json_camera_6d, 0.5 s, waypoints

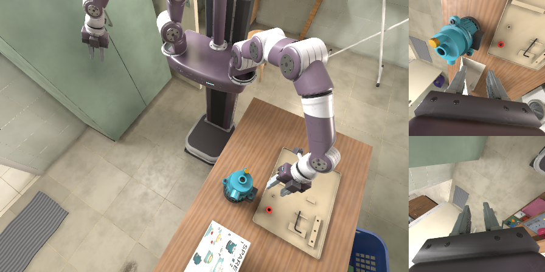R -495 -367 852, -38 52 76, 91 8 40, 30. L 266 193 679, -29 59 76, 88 48 -4, 46. Base. Camera 1004, -3 -45 -89
{"right": {"position": [-0.495, -0.367, 0.852], "rotation": [-0.147, -0.849, 0.508, 0.914, 0.080, 0.398], "gripper": 0.030}, "left": {"position": [0.266, 0.193, 0.679], "rotation": [0.386, -0.653, 0.652, 0.876, 0.481, -0.037], "gripper": 0.046}, "base": [0.000, 0.000, 0.000]}

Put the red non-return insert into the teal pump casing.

{"right": {"position": [-0.495, -0.367, 0.852], "rotation": [-0.147, -0.849, 0.508, 0.914, 0.081, 0.399], "gripper": 0.030}, "left": {"position": [0.283, 0.216, 0.692], "rotation": [-0.230, -0.754, 0.615, 0.913, 0.052, 0.405], "gripper": 0.046}, "base": [-0.001, 0.000, 0.000]}
